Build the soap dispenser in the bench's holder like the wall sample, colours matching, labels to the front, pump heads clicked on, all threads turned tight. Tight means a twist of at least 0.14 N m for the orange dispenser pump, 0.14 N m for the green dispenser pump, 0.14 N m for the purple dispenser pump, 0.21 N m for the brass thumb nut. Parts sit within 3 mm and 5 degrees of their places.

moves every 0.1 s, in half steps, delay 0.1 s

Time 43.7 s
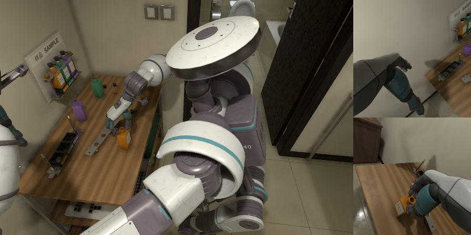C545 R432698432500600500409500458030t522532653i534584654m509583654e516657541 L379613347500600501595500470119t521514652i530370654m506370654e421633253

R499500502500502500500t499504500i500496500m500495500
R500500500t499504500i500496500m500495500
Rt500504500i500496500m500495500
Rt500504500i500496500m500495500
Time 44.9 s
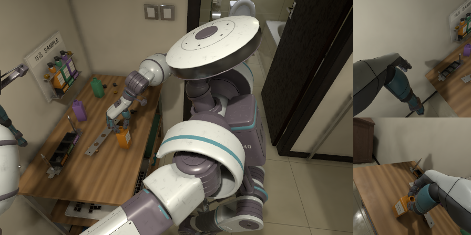C545 R432694432500600500407500463013t522541653i533577655m509572654e515655541 L379612347500600501595500470119t522514652i530370654m506370654e421632253

R498468499t500511497i499492498
Rt500513496i499491497m500494497
Rt501515495m500493497
hold
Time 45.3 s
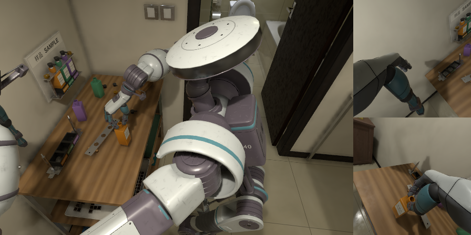C545 R432687431500600500407500463013t521541653i534576655m509572654e513652541 L379613347500600501595500470119t521514652i530370654m506370654e421633253

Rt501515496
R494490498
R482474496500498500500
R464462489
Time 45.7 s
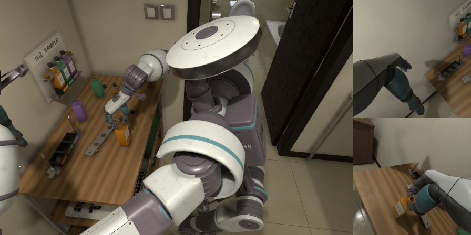C545 R431686431500600500407500463013t521541653i534575654m509572654e511651540 L379612347500600501595500470119t521514652i530370654m506370654e421633253

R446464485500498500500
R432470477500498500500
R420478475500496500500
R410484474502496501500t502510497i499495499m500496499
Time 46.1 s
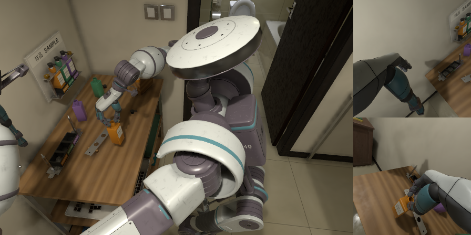C545 R422680428500600500408500461002t521547651i533572653m509568652e502650537 L379613347500600501595500470119t522514652i530370654m506370654e421633253

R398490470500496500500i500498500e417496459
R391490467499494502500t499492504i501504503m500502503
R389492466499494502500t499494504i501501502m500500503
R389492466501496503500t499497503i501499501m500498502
